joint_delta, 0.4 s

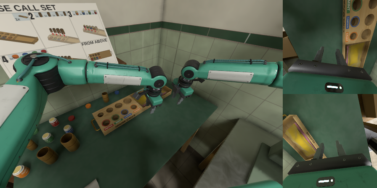R joints 111 55 -115 110 94 -72 -51, 575 -282 980, 14 6 -99, -96 -24 -15, 41. L joints 102 1 -101 91 94 -82 13, 530 -114 980, 12 6 -99, 96 24 13, 41. Torso joints 616. Base. Head -8 40. Camera 140 -14 1416, 76 -11 -65, -14 -99 0

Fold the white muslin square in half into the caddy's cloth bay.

R525550493618501455653500 L493520522582515500474500 B500500500
